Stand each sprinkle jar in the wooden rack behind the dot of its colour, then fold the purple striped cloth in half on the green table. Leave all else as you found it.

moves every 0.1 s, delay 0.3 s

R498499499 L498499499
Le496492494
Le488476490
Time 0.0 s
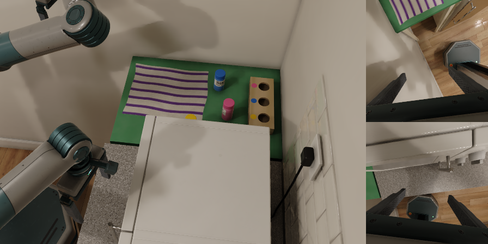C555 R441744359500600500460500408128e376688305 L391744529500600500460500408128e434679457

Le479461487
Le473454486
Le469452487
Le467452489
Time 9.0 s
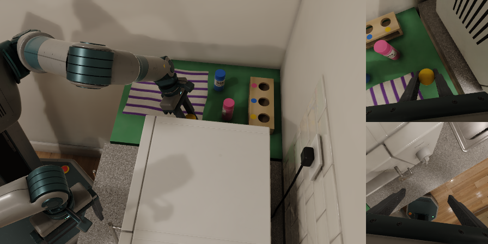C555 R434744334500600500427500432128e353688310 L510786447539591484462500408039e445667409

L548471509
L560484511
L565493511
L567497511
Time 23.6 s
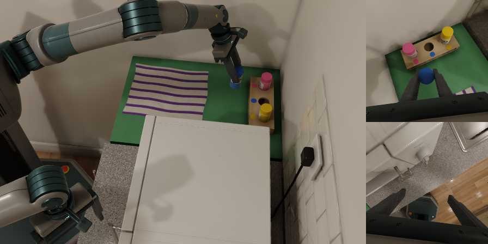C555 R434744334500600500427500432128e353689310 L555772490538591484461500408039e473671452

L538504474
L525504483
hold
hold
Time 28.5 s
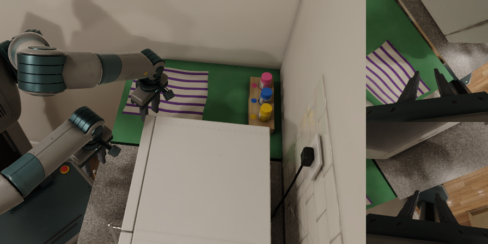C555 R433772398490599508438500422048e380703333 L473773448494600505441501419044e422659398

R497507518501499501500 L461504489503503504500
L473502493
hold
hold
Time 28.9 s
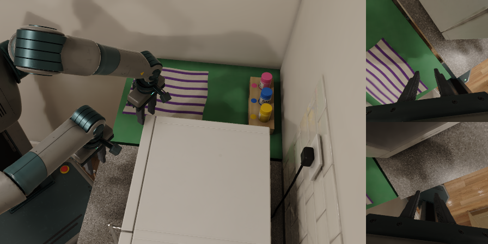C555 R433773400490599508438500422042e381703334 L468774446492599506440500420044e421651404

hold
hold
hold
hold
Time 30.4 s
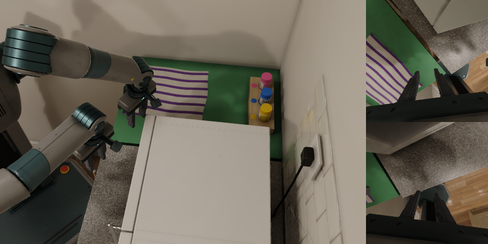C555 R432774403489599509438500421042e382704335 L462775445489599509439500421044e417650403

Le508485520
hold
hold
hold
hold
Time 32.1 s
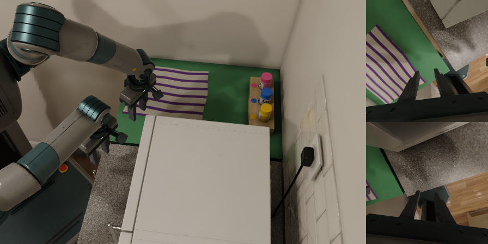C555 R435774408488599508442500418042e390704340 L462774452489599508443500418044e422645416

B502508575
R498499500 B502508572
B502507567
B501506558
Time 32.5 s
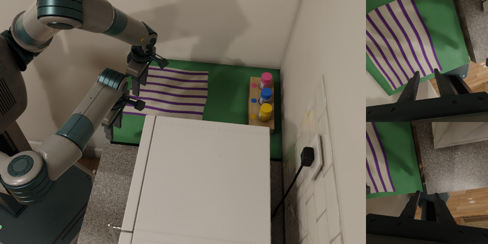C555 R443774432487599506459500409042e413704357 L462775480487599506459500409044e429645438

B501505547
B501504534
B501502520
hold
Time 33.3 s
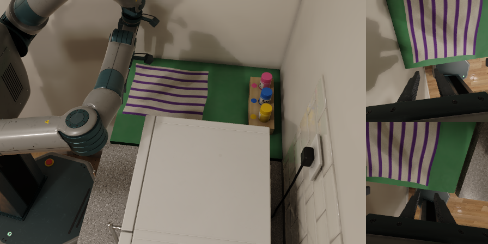C555 R446774470486599501487499401042e437704386 L450775521486599501488500401044e431645468

hold
hold
hold
R497511505500500501500 L501511506500500501500
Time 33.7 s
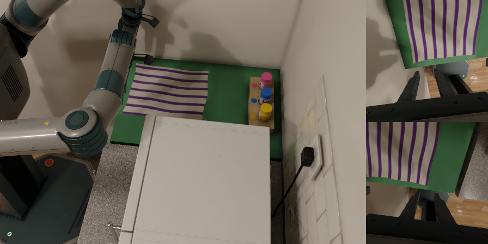C555 R446774470486599502487500401042e437704386 L450775520486599502488500401044e431645468

R496524512 L503523514500501502500
R495534517501501502500 L506533521500501503500
R496536518501501502500 L507534522500501503500
R496527513 L504525516e525519519
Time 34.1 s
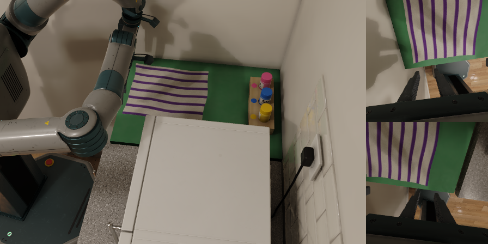C555 R446775470486599502487500401042e437705386 L450775521486599502488500401044e432646468

Le514511511
hold
R497500500500500500500
hold
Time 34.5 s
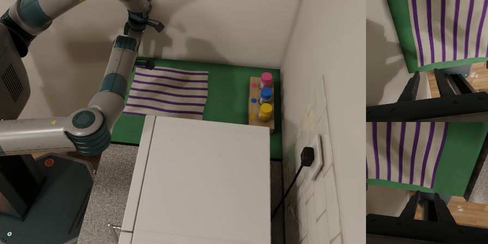C555 R445784475483599502487500401042e438712391 L452784526483599502487499401044e442653476

hold
hold
R499499499 L499499500
R499506499 L499506500501500500500e507509496
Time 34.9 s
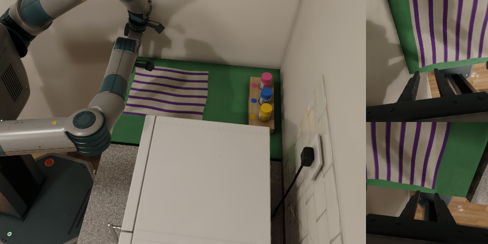C555 R445787476483599502486500401042e438713392 L452786528483599502487500401044e443653477

R500518499 L499518500e516523491
R500528499 L499528500e522535487
R500531500 L500531500e523539486
R500526500 L500526500e519535486
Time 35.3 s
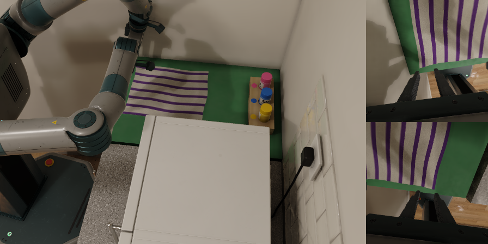C555 R445787476483599502486500401042e438713392 L452787528483598502487500401044e444654477

R499517500501500500500 L499517500e513527488
R499509500501500500486 L498509499500501499485e508519489
R499504501 L498504497e504511491
R499503503500500500490 L498503496500500500490e502508493
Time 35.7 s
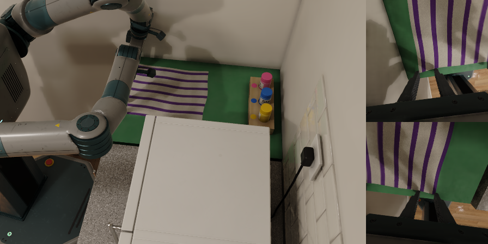C555 R445796476483598502486500401042e439719392 L453796528482598503487500401044e450664473

R500503504500500500490 L498503496500500501490e501506494
R500503506500500500490 L498503495500500501490
R500503506500500500490 L498503495501500500490
R500503505500500500493 L498503495501500500491
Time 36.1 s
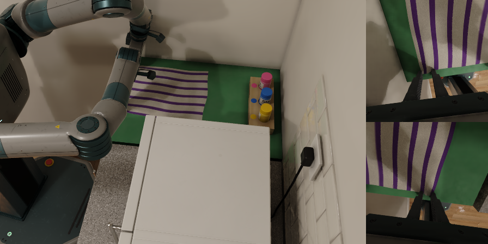C555 R445797476483598503486500401023e439720393 L453797527483599503486500401027e451667471

R499503503500500500495 L498503497501500500494
L498503498500500500495
L499503501
hold
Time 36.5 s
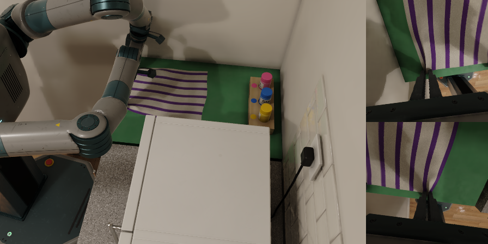C555 R445797478483599503486500401005e439720394 L452797526483599503486501401009e450667469

hold
Le502501503
Le502495510
Le501490518
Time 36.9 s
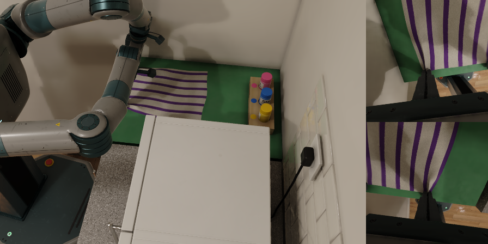C555 R445797478483599503486500401003e439720395 L452797525483599502486500401003e450667469

R499497500 L499496501e497487514
R498480499501500500500 L498480501
R498461498502500500500 L498460500500500501500
R497442496503500500500 L497441499499500500500
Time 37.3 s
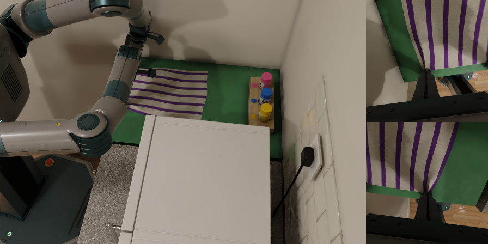C555 R445797478483599503486500401003e439720395 L452797525483599502486500401003e450665472

R496432495504500500500 L496430497499500500500e464468477
R496427495504500500500 L495426498499499500500e462467480
R497426496503500500500 L496425499499499501500e459465487
R497426497503500499500 L497425500499499501500e459467489
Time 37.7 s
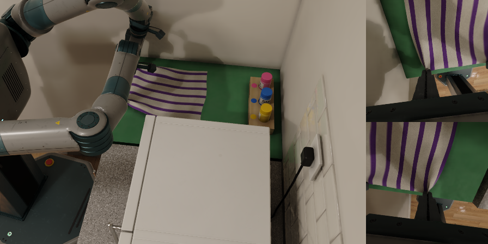C555 R446789479483598505486502401003e438715393 L452789525483598502486499401003e445658471

R497426497503500499500 L497425500499500501500e457466495
R497426497504500499500 L496424499499500501500e455463502
R496426496504500500500 L496424499499500501500e453463508
R496426496504500500500 L496424499499500501500e454465511
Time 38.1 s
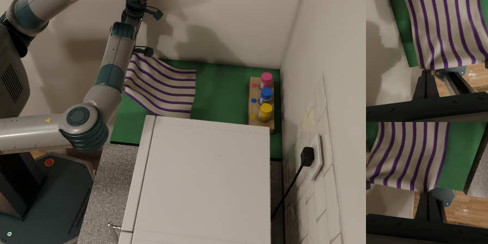C555 R445767478484598509486507401003e437703389 L452767524483599500486497401003e432647466

R498426496504500500500 L497425499498500501500e459471510
R500428496504500500500 L501428498e467479507
R507443496504500500500 L508445498498499500500e484489505
R518479494 L520481497e511506500
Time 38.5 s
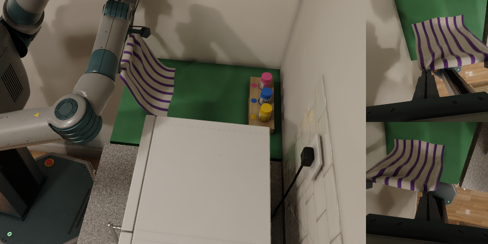C555 R444744477485598513486511402003e434691387 L451744524482598498486495401003e417635467

R531515493501500499500 L531516496e533518500
R541541493 L542540495500500501500e547527502
R549551493499501497500 L548548495501500501500e551530506
R552552492499501494500 L551548494501500501500e552533508
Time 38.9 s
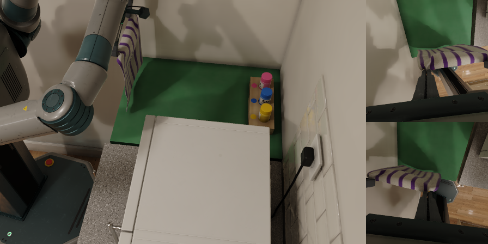C555 R446726476485597518487516402003e432683387 L453726523482598495486493401003e410630469

R553549492498501491500 L553546494e551536508
R554547491498502490500 L554544493501500500500e550539510
R556547490498502490500 L555544493501500500500e549542510
R558548490498502490500 L557544493e548545511
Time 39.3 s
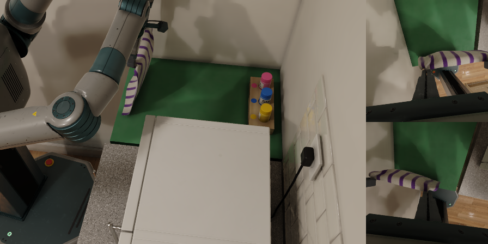C555 R461739475487597518487516402003e434691387 L468739521480598495486493401003e424639470

R557547491499502491500 L556544493501500501500e548553504
R555545491499501491500 L554542494e545556502
R546538492499501492500 L545535495e539554499
R531525493 L529523496e526538499
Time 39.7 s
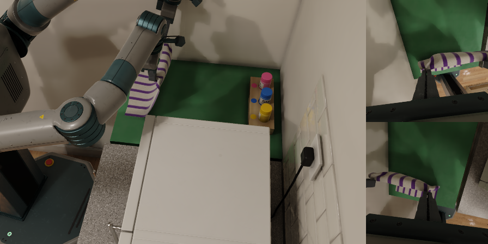C555 R478753472496599517487516402003e436699389 L485753519479598496486493401003e439651472

R515513496499501496500 L514511498
hold
R500501498
hold
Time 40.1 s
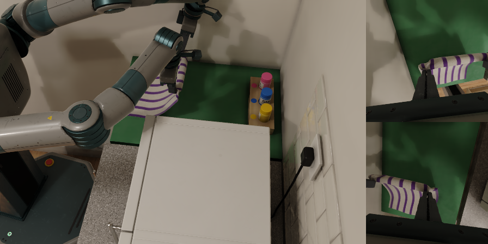C555 R493765470503599516487517402003e438706392 L500765517477597496486493401003e451666472

L500499501
hold
hold
hold
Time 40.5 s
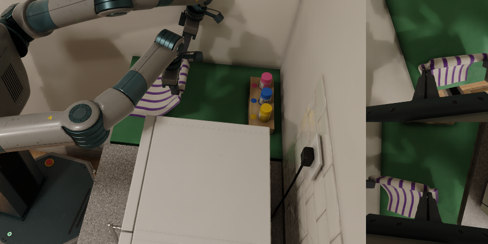C555 R494766470505599516487516402003e438706393 L501766516478598496486493401003e452667472

R480511501498500502500 L481508504
R462522503496501505500 L463518506501500499500
R444532505496501508500 L446528508501500498500e490493488
R435535506496501509500 L438532509e489491489
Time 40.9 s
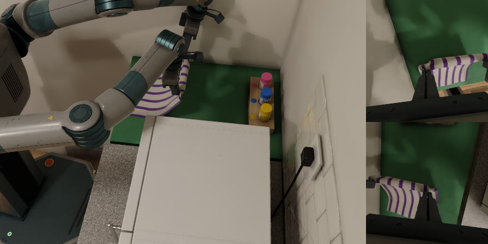C555 R495767470505599516487516402003e438706393 L501766516478598496486493401003e452667472

R430536506496500510500 L433533509502501498500e491492492
R429536507496500511500 L432534510e494493497
R431536506496500511500 L433534510502501498500
R435534506496501511500 L436533509
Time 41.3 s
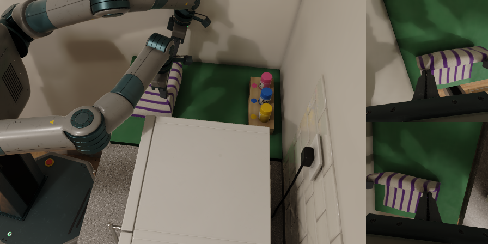C555 R482774472499599513485512402003e438710390 L489774518480598496486493401003e449665469

R443532505497500508500 L443531508502501499500
R452529505 L452528507e505501512
R467525506498500503500 L467523502e506504509
R482520507 L480518497
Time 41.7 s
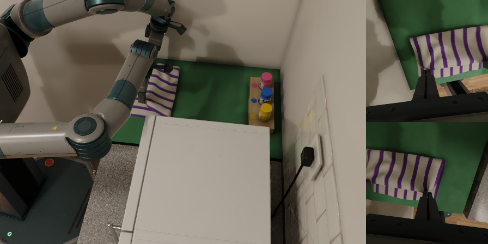C555 R461785474489599509484507402003e438716389 L469785521482598497485494401003e447662469

R492516508 L490514494
R497514508 L494512492
R498512505 L497510493
R498508503501500500526 L498507496500500500526
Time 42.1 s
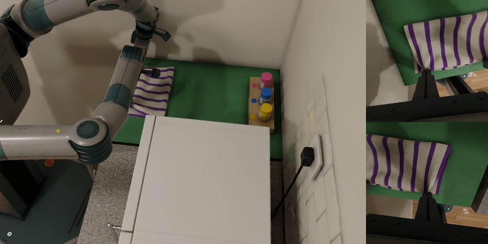C555 R450793477485599507484505401003e439721390 L457793522482598498484495401003e448662472

R498504500 L499504499
R498503497500500500540 L499501502500500500538
R498503494500500500523 L500501505
R498503491500500500515 L500501507500500500513e505508500
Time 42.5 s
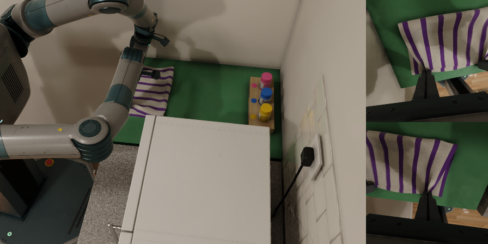C555 R449797479484598507483504401009e439723392 L456797520482598498484495401013e449664471

R498503489 L501500508e506508501
R497503489 L500501508e506507502
R498503490 L500501508
R498503491
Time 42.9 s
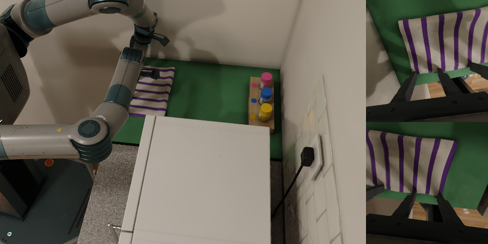C555 R449797478484598507483505401063e439723391 L456797521482598498484495401063e450664472

L499500505
L499500503
hold
hold
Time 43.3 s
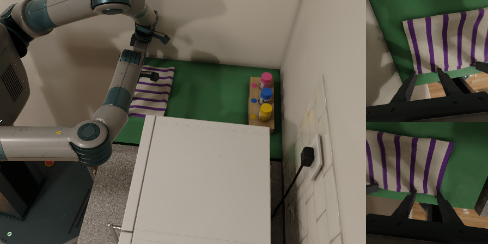C555 R449797476484598508484505401063e439723389 L457797523482598498484495401063e451665472

R498489498 L499489500
R498475499501500501517 L499475498500500500517
R502455499 L503457495
R507441498501500500524e499465500 L507442491500500500508e472475476
